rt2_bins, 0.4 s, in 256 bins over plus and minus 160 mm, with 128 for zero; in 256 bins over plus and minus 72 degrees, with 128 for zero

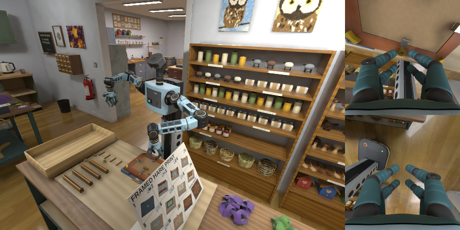R 322 -371 213, 0 0 -100, 38 -92 0, 12, tips 18 -14 131, 19 14 131, -19 14 131, -19 -14 131. L 356 334 78, -18 -11 -98, 53 -85 -1, 22, tips 19 19 131, 19 -19 131, -19 -19 131, -19 19 131. Base. Camera 898 1031 787, -63 -65 -42, -73 69 4

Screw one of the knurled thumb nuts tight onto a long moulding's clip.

0 128 128 128 128 128 128 229 128 128 128 128 128 128 128 128 128 128 128 128 131 124 127 128 128 179 206 128 128 128 128 128 128 128 128 128 128 128 128 128 128 128
